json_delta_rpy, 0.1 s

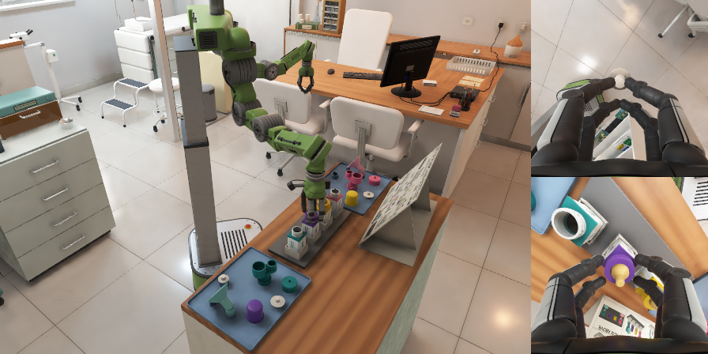R 229 -706 124, -2 -1 -100, 8 100 -1, 42, tips 19 -29 147, 18 29 146, -18 29 146, -18 -29 146. L 588 450 122, 0 0 -100, 97 -26 0, 10, tips 19 13 146, 18 -13 146, -18 -4 146, -18 7 146. Base. Camera -158 -1679 952, 19 82 -55, 97 -23 -1

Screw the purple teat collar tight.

{"right": {"position": {"x": 0.4, "y": 0.5, "z": -0.3}, "rotation": {"roll": 0.1, "pitch": -0.1, "yaw": 4.5}}, "left": {"grip": 0.00}}
